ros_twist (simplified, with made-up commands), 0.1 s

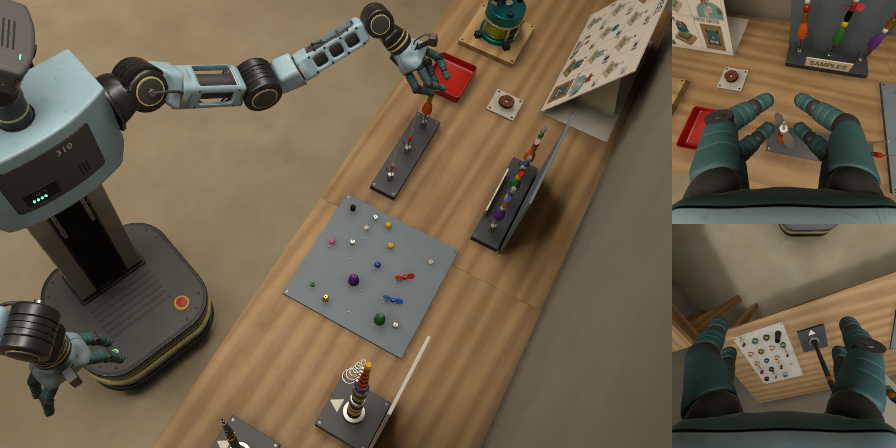R 500 -172 1131, 0 0 -100, 0 100 0, 112, tips 19 -66 131, 19 66 131, -19 66 131, -19 -66 131. L 379 836 980, 67 37 -65, 49 -87 0, 20, tips 19 18 132, 19 -18 131, -19 -19 131, -19 19 131. Base. Camera 966 -86 2239, -32 34 -88, 66 75 5

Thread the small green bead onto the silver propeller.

right_twist: {linear: {x: 0.000, y: 0.000, z: 0.000}, angular: {x: 0.00, y: 0.00, z: 0.00}}
right_gripper: {position: 0.112}
right_thumb: {thumb_x: 0.000, thumb_y: 0.000, thumb_z: 0.000}
right_index: {index_x: 0.000, index_y: 0.000, index_z: 0.000}
right_middle: {middle_x: 0.000, middle_y: 0.000, middle_z: 0.000}
right_ring: {ring_x: 0.000, ring_y: 0.000, ring_z: 0.000}
left_twist: {linear: {x: -0.019, y: -0.007, z: 0.012}, angular: {x: 0.00, y: 0.00, z: 0.00}}
left_gripper: {position: 0.021}
left_thumb: {thumb_x: 0.000, thumb_y: 0.000, thumb_z: 0.000}
left_index: {index_x: 0.000, index_y: 0.000, index_z: 0.000}
left_middle: {middle_x: 0.000, middle_y: 0.000, middle_z: 0.000}
left_ring: {ring_x: 0.000, ring_y: 0.000, ring_z: 0.000}
cmd_vel: {linear: {x: 0.000, y: 0.000}, angular: {z: 0.00}}
